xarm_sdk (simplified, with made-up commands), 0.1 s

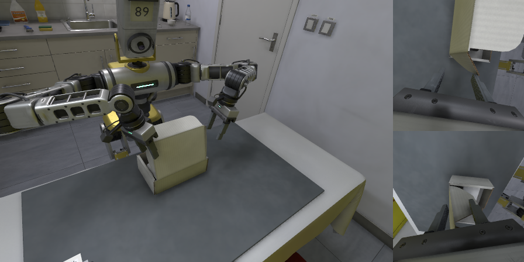R 396 -111 938, 5 28 -96, -94 -30 -14, 49. L 400 156 932, -2 -26 -97, -100 8 0, 62. Base. Camera 890 -298 1412, -64 48 -59, 55 83 8
right.set_servo_cartesian([395.8, -110.7, 937.9, -171.7, 14.3, -70.0])
right.set_gripper_position(378)
left.set_servo_cartesian([399.8, 156.0, 931.7, 180.0, -15.2, -94.6])
left.set_gripper_position(481)
base.move(0.0, 0.0, 0.0)

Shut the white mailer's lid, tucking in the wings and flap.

right.set_servo_cartesian([395.8, -110.4, 937.9, -171.6, 14.4, -70.1])
left.set_servo_cartesian([394.5, 144.1, 930.7, 180.0, -15.2, -97.6])
left.set_gripper_position(479)
base.move(-0.1, 0.0, 0.0)
